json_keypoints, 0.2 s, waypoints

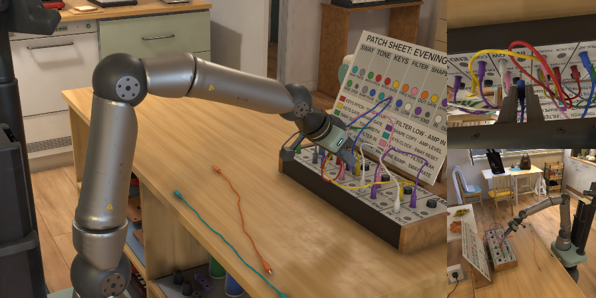R 614 -37 132, 70 -1 -71, 2 100 1, 11. Base. Camera -234 -982 677, 45 80 -39, 87 -49 0
{"arm": {"points": [530.1, -35.7, 217.6, 614.2, -51.9, 132.1, 614.7, -21.4, 132.3]}, "base": [0.0, 0.0, 0.000]}

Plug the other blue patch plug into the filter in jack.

{"arm": {"points": [541.9, -31.3, 189.3, 625.4, -42.2, 103.2, 625.5, -22.2, 103.1]}, "base": [0.1, 0.4, 0.000]}
